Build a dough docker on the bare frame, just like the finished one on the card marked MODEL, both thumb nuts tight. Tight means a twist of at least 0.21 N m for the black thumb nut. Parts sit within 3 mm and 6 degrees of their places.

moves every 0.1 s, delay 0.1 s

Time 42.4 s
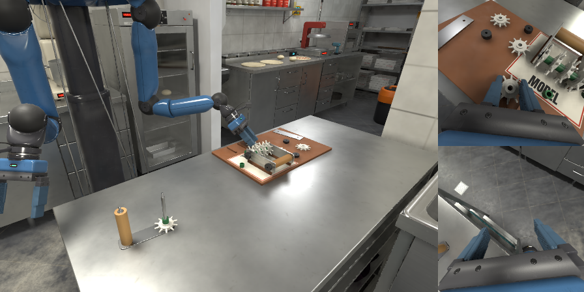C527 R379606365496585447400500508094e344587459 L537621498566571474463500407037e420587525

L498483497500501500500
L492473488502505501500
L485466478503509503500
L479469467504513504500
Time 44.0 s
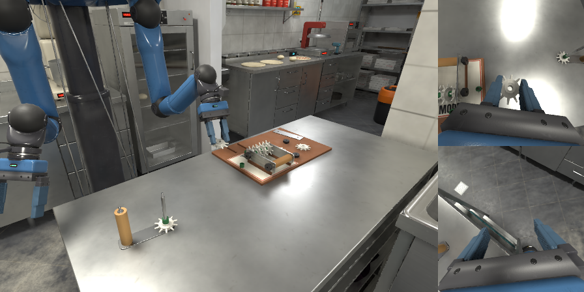C527 R379606365496585447400500508094e344587459 L499592435521582447407500464037e437586515

L469492453498518502500
L469493453497518501500
L469494453496518501500
L469495453496518501500
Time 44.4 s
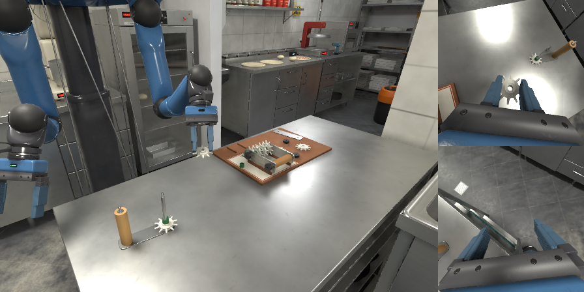C527 R379606365496585447400500508094e344587459 L485589414504581441401498490037e442584505

L470496453496518501500
L470498453495517500500
L470501453494517500500
L472506455493517501500
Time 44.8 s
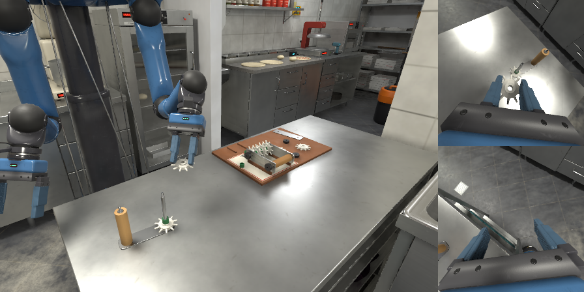C527 R379606365496585447400500508094e344587459 L473588393488577437401498517037e445580493

L475510459494515501500
L482512471495511500500
L490511483496507500500
L497506493
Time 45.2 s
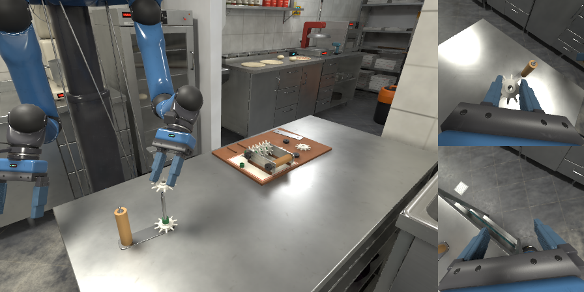C527 R379606365496585447400500508094e344587459 L464593378475572435407500536037e446576484

L499501499499501500500
hold
L500500500
hold
L499502500
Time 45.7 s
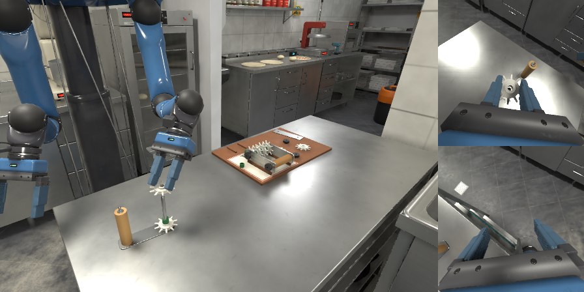C527 R379606365496585447400500508094e344587459 L463594377473571435407500538037e446576484

L498504500
L499507500
L500510501
L500511501
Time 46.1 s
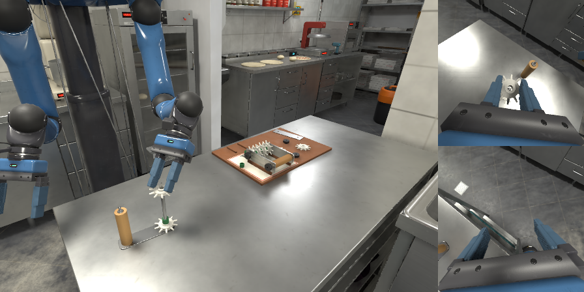C527 R379606365496585447400500508094e344587459 L463596377473571435407500538037e446576484

L500513500
L500521500
L500530500
L500534500
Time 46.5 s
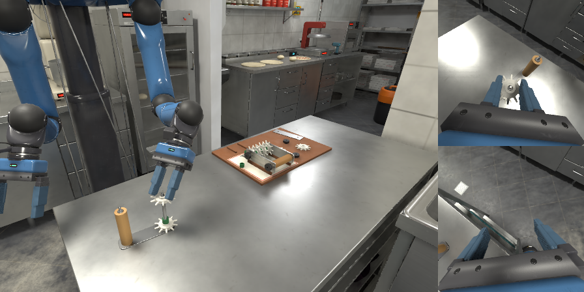C527 R379606365496585447400500508094e344587459 L463603377473571435407500538037e445577486

L500532501
L500521501
L500509500
L500503500
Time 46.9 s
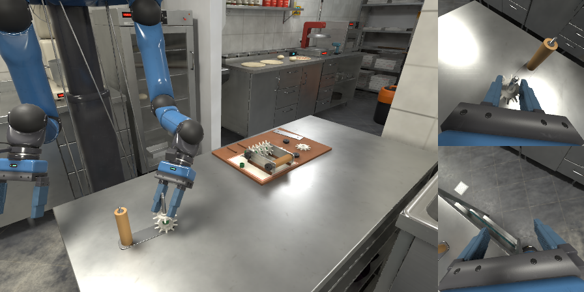C527 R379606365496585447400500508094e344587459 L463616377473571435407500538037e444578487

hold
hold
L500500500500500500514
L500500500500500500511
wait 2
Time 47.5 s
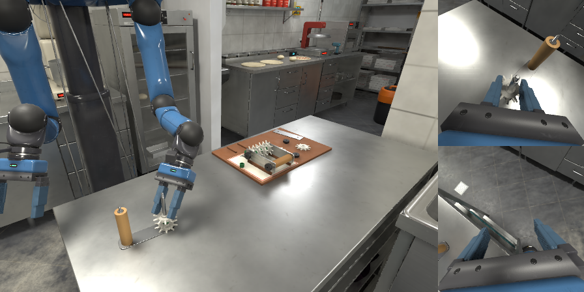C527 R379606365496585447400500508094e344587459 L463616377473571435407500538037e444578487

hold
hold
L500497500
L500492501
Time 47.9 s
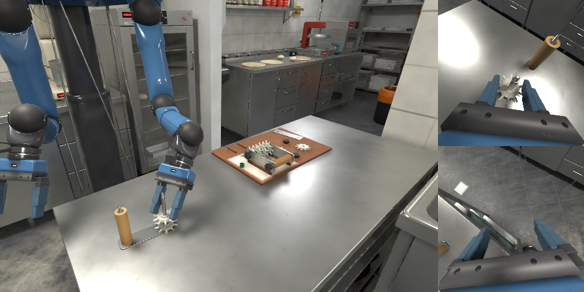C527 R379606365496585447400500508094e344587459 L463616377473571435407500538048e444578487

L500491501
L500495500
hold
hold
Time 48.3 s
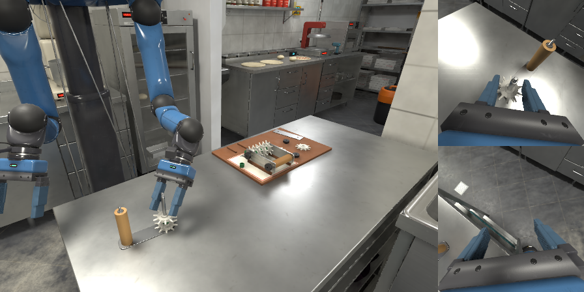C527 R379606365496585447400500508094e344587459 L463614377474571435407500538048e444578487

L503498507501498500482
L508497516501496500500
L516495529502493500500
L523493539502490499500
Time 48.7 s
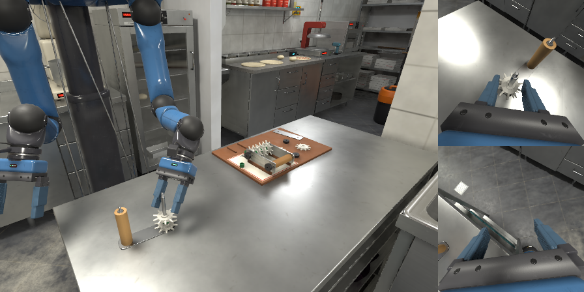C527 R379606364496585447400500508094e344587459 L464613380475572435406500535048e444579490

L525493545502488499500
L526493546503487500500
L527493546503487500500
L527494546502487500500
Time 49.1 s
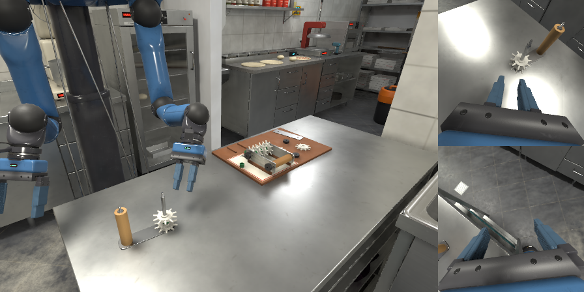C527 R379606365496585447400500508094e344587459 L475610400487574434402499518030e440584504

L527494546501487500500
L527494547501487499500
L528494547501487499500
L529494547501487500500
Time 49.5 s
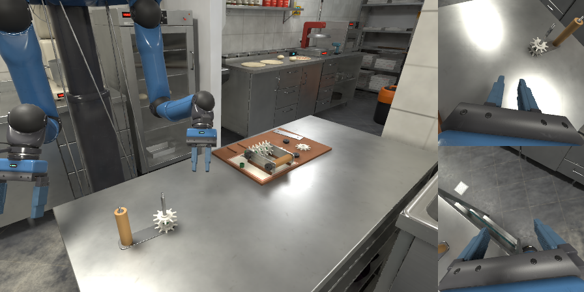C527 R379606365496585447400500508094e344587459 L486607420501575434400500498030e435587516

L529495547501487500500
L528496547501487499500
L529496546500486499500
L530496546499486499500
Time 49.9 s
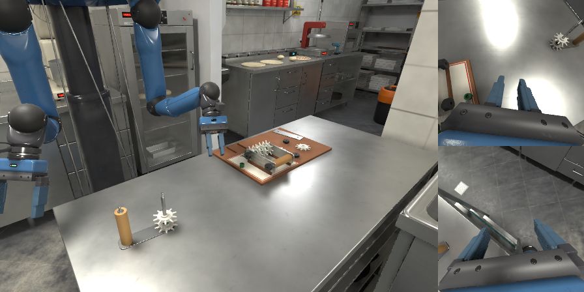C527 R379606365496585447400500508094e344587459 L498605442514576436402500479030e429587523

L530497546499487499500
L531498546499487499500
L532501545499487499500
L533504543499487499500
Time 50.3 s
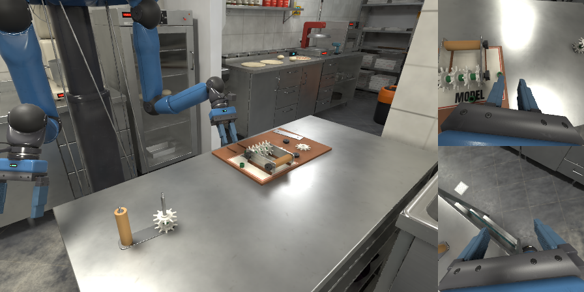C527 R379606365496585447400500508094e344587459 L509603460526574438408500462030e425587525

L534512535498487499500
L533519525498488498500
L523520510499491498500
L513517499499494499500
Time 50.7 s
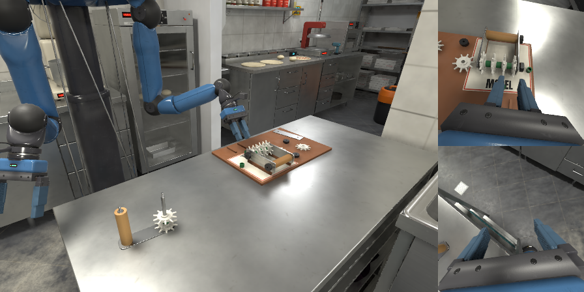C527 R379606365496585447400500508094e344587459 L525608478540572443418500443030e426587524

L505509496
L501502498
L500500500
hold
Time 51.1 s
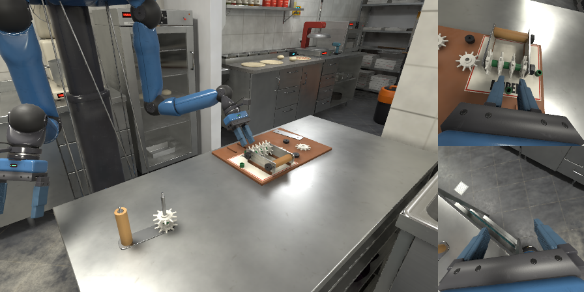C527 R379606365496585447400500508094e344587459 L528613477543571444421500439030e426587524

L500501500
L500505500
L500510500
L500514500
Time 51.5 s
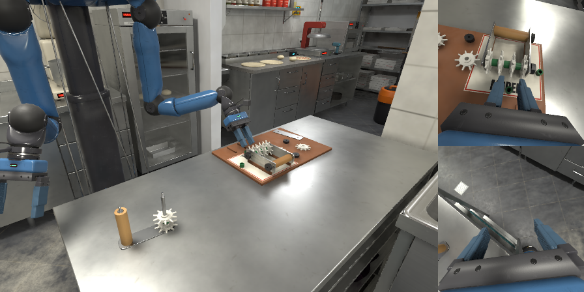C527 R379606365496585447400500508094e344587459 L528614478543571445421500439030e426587524

L500517500
L500516500
L500512501
L499506501
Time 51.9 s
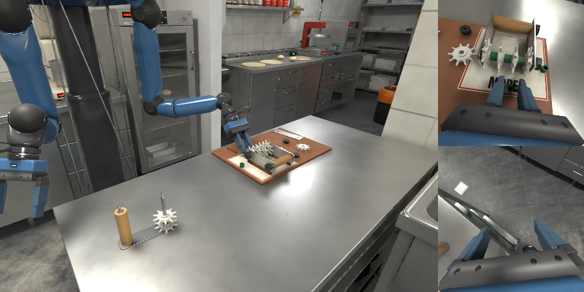C527 R379606365496585447400500508094e344587459 L528621477543571444421500439030e425587524

hold
L500500500
hold
L500500500500499500482
hold
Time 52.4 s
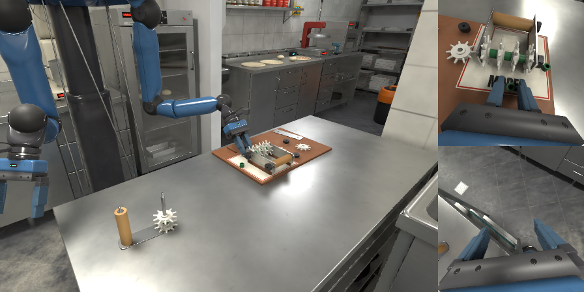C527 R379606365496585447400500508094e344587459 L528622478543571445421500439030e424587524

L500499500
hold
hold
hold
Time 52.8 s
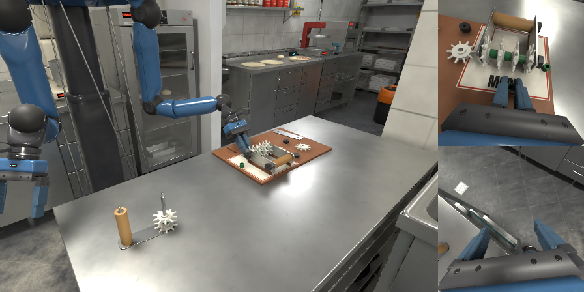C527 R379606365496585447400500508094e344587459 L528622478544571445422500438017e424587524

L500499500
L496493502500500500494
L490486502500501500500
L480478493500504500500
L471473481501506501500
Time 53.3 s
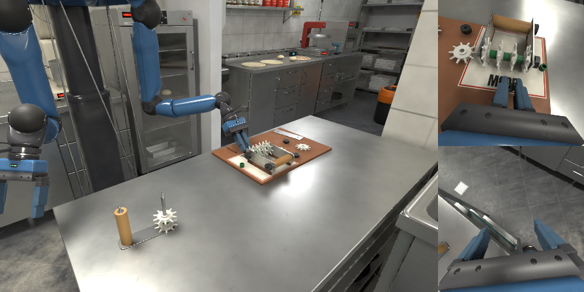C527 R379606365496585447400500508094e344587459 L526619478543571445421500438016e423587525

L468475470501507501500
L469480461501508501500
L470484457500509501500
L471486455500509500500
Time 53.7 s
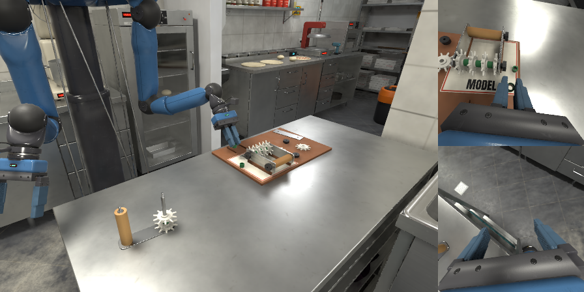C527 R379606365496585447400500508094e344587459 L513609466537573442415501447016e419587527

L471487455500508500500
L471488454500508501500
L472489454499509501500
L473489453499509500500
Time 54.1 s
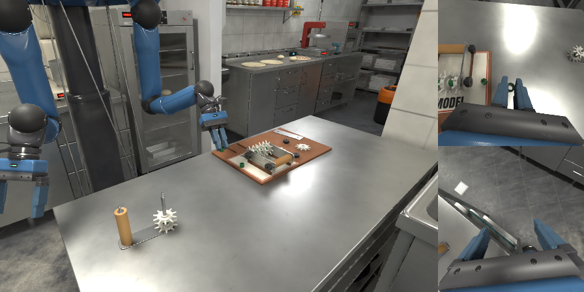C527 R379606365496585447400500508094e344587459 L501603445530573439410501457016e423587527

L473490453500508500500
L472490452500508501500
L472490452499509501500
L473491453499509500500
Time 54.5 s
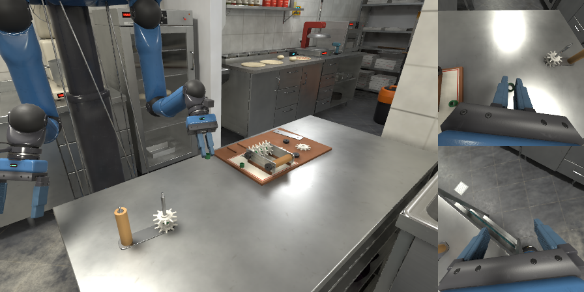C527 R379606365496585447400500508094e344587459 L489598424522573435405501469016e431587520

L473492453499508500500
L473492452499508501500
L474492452499508500500
L474493452499508500500
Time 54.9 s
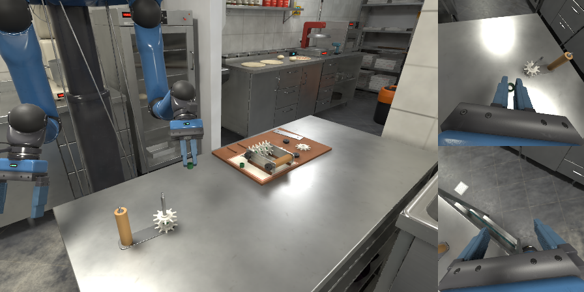C527 R379606365496585447400500508094e344587459 L477595403513573432402500481016e436585507

L475496453499508500500
L477498457499508500500
L483502469499506500500
L490506482499504500500
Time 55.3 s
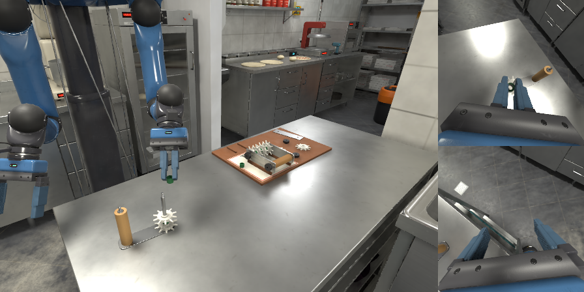C527 R379606365496585447400500508094e344587459 L467593382505572431400500493016e438581493

L496505493
L500501499
hold
hold
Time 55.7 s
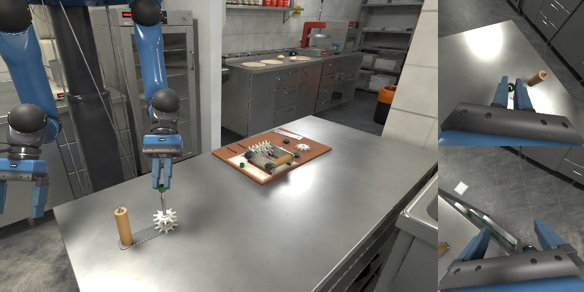C527 R379606365496585447400500508094e344587459 L464595378503571430400500497016e439580490

L500501499
L499503498
L499507499
L500510500
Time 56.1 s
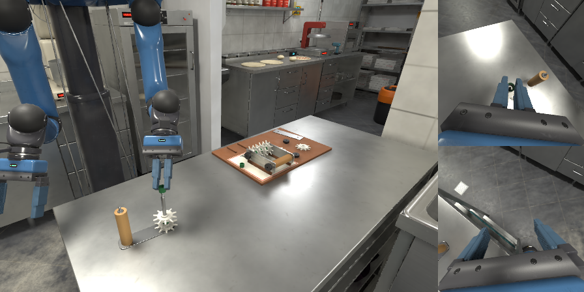C527 R379606365496585447400500508094e344587459 L464595377503571430400500497016e439580490

L500512501
L500513500
L500518500
L500524501
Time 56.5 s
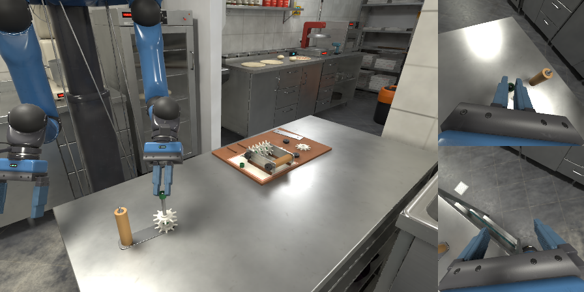C527 R379606365496585447400500508094e344587459 L464601377503571430400500497016e438581491

L500526501
L500524500
L500517500
L500509500
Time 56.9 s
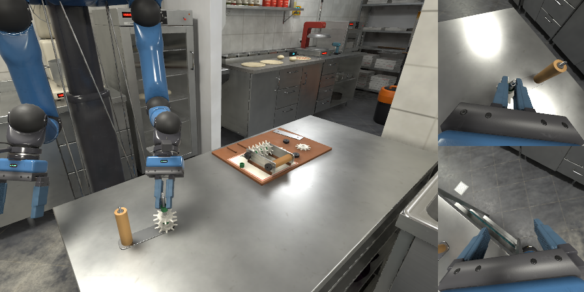C527 R379606365496585447400500508094e344587459 L464611377503571430400500497016e437582493

hold
hold
L500501501500500500514
L500501501500500500512
hold
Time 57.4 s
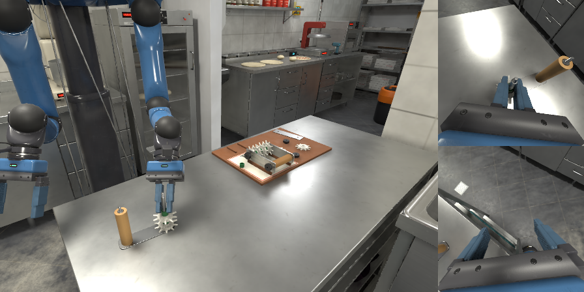C527 R379606365496585447400500508094e344587459 L464614377503571430400500497016e437582494

hold
L500500500
hold
hold
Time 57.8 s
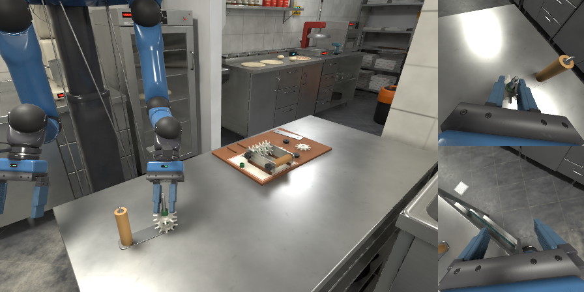C527 R379606365496585447400500508094e344587459 L464614377503571430400500497028e437582494

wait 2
L500494505500500500524
L500487512
L501477523
L503469531500499500500
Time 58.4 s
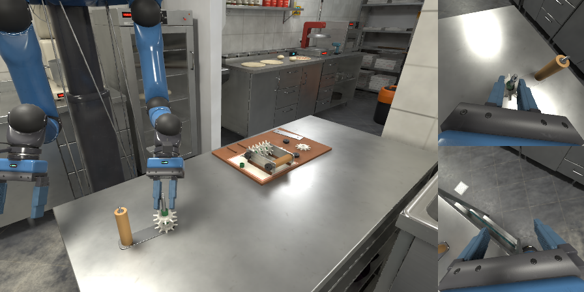C527 R379606365496585447400500508094e344587459 L464611380503571430400500497034e437582496

L506467536500497500500
L511469539500496500500
L517472540500495500500
L522476540501495500500
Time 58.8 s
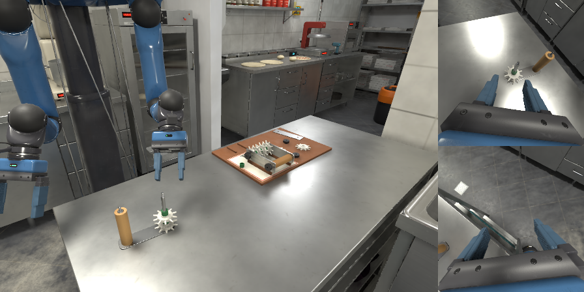C527 R379606365496585447400500508094e344587459 L466597395506571430400501493052e435585505

L527481539501495500500
L531485539500495500500
L534488539500495500500
L537491538500495500500
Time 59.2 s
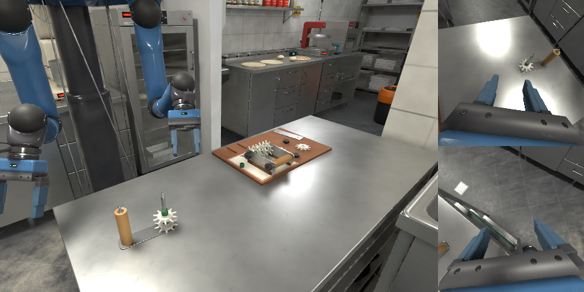C527 R379606365496585447400500508094e344587459 L477588413511571430401500485052e434586513

L539494537500495500500
L540496536500495500500
L540498535500494499500
L541500534500494499500
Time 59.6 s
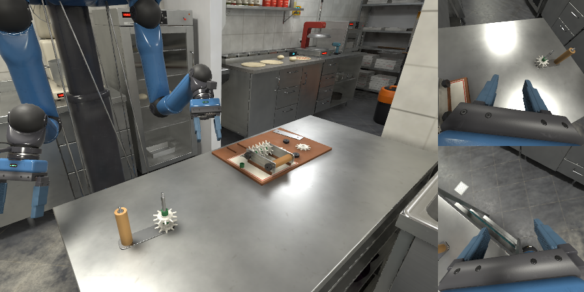C527 R379606365496585447400500508094e344587459 L494585430516571431402500478052e435587516

L542501534500495500500
L542502534500495500500
L542504533500495499500
L542505532500495499500
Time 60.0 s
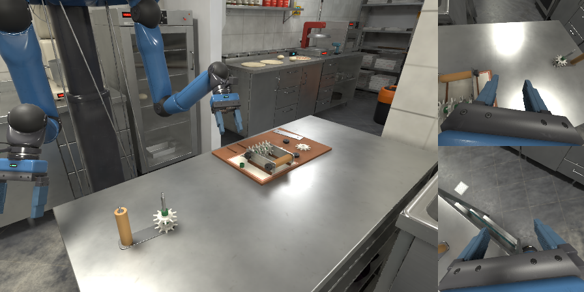C527 R379606365496585447400500508094e344587459 L511585446521570432405500470052e439586517

L541507531500494500500
L541508531500494500500
L542509530500495499500
L542511530499495499500
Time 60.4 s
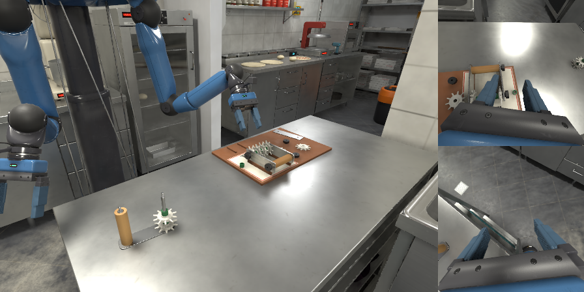C527 R379606365496585447400500508094e344587459 L530589460527570434407500463052e446585518

L542514530499495499500
L540516528500495500500
L539520527500494500500
L537525525499494499500
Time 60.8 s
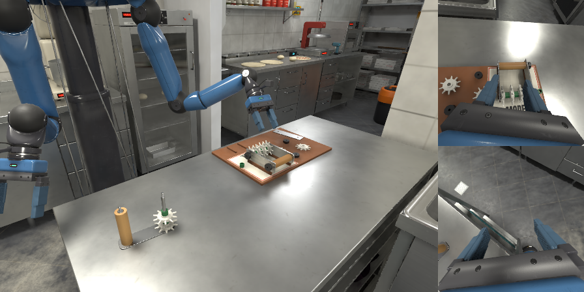C527 R379606365496585447400500508094e344587459 L548595474532569435410500456052e455583520

L530532520499495499500
L521536514500495499500
L511531507500496499500
L503521502
